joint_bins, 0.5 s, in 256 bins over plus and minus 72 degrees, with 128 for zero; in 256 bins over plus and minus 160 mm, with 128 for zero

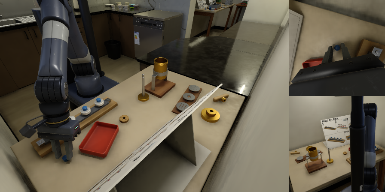R joints 41 31 89 -7 43 -158, 433 -344 26, 17 -26 -95, -84 -54 0, 29. Torso joints 380. Base. Camera 816 -394 482, -50 61 -61, 78 63 -1

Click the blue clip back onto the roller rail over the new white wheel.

128 129 128 128 126 128 18 128 128 128 128
